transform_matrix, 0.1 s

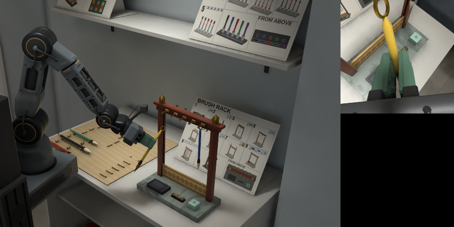R 238 -405 243, 29 -80 -53, -82 -49 28, 8. Base. Camera -915 -1003 986, 82 37 -43, 42 -91 2
matrix: 0.484 -0.824 0.293 0.238 -0.355 -0.491 -0.795 -0.405 0.800 0.281 -0.530 0.243; gripper: 0.008
base: 0.000 0.000 0.000

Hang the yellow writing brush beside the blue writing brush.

matrix: 0.374 -0.887 0.271 0.232 -0.292 -0.390 -0.873 -0.440 0.880 0.248 -0.405 0.252; gripper: 0.000
